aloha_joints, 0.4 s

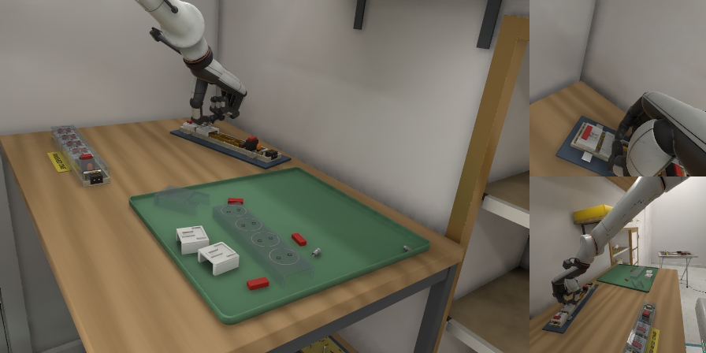R joints -15 23 103 20 21 -22, 686 231 41, -4 17 -98, 97 23 0, 0, tips 25 55 155, 26 78 156, 9 63 95, -14 59 85, -30 57 78. Torso joints 404. Camera 207 -762 365, 51 77 -38, 85 -53 8
[-0.257, 0.400, 1.800, 0.347, 0.363, -0.387, 0.00, 0.025, 0.055, 0.155, 0.026, 0.078, 0.156, 0.009, 0.063, 0.095, -0.014, 0.059, 0.085, -0.030, 0.057, 0.078, 0.404]

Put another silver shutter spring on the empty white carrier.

[-0.254, 0.413, 1.804, 0.392, 0.348, -0.430, 0.00, 0.025, 0.058, 0.153, 0.026, 0.076, 0.155, 0.009, 0.063, 0.095, -0.014, 0.059, 0.085, -0.030, 0.057, 0.077, 0.404]
